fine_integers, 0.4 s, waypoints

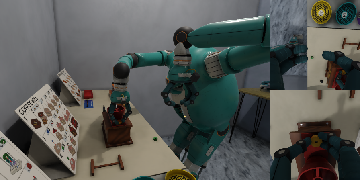R 503 136 125, 4 0 -100, 100 2 4, 14, tips 0 -16 145, 12 14 146, -12 17 147. L 327 342 253, 0 0 -100, 100 1 0, 28, tips 0 23 129, 12 -22 130, -12 -22 130. Base. Camera 632 816 442, -28 -93 -24, -96 28 2
50309,13603,12467,21762,22263,483,1405,0,-1554,14458,1152,1439,14587,-1152,1682,14661,32663,34197,25254,-22133,-22287,-75,2803,0,2321,12926,1152,-2217,13031,-1151,-2167,13037,0,0,0

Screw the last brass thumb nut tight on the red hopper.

50413,13494,12469,22614,21394,472,15,0,1506,12688,1151,-880,13462,-1152,-1087,13352,32651,34146,25282,-22135,-22285,-79,2841,0,2314,13009,1151,-2288,13000,-1152,-2190,13046,2,0,-2
